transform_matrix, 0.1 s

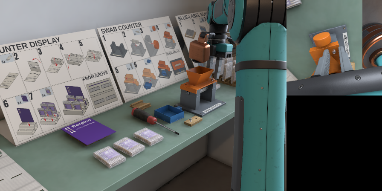R 598 -496 108, -8 14 -99, -99 -12 7, 21. Camera -125 416 500, 72 -58 -39, -62 -78 0
matrix: 0.110 -0.990 -0.083 0.598 -0.983 -0.121 0.136 -0.496 -0.145 0.067 -0.987 0.108; gripper: 0.021

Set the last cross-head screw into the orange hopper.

matrix: 0.057 -0.995 -0.085 0.599 -0.989 -0.068 0.131 -0.505 -0.136 0.076 -0.988 0.141; gripper: 0.023
